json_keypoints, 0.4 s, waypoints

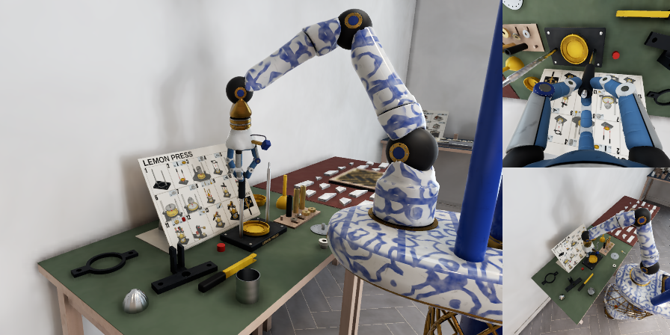R 506 -14 224, 3 -17 -99, 71 70 -9, 16, tips 0 -16 146, 13 8 146, -14 8 147. Base. Camera 96 870 493, 38 -89 -24, -92 -40 2
{"arm": {"points": [502.2, 5.9, 342.4, 493.8, -26.7, 225.8, 519.0, -1.6, 222.5], "thumb": [0.0, -16.3, 146.2], "index": [13.4, 7.6, 145.7], "middle": [-13.6, 8.3, 146.5]}, "base": [0.0, 0.0, 0.000]}

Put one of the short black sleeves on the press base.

{"arm": {"points": [492.4, 39.9, 277.3, 498.4, -18.5, 172.1, 513.6, -4.7, 167.4], "thumb": [0.0, -6.8, 142.2], "index": [-0.6, -0.1, 138.3], "middle": [0.5, 2.8, 139.3]}}
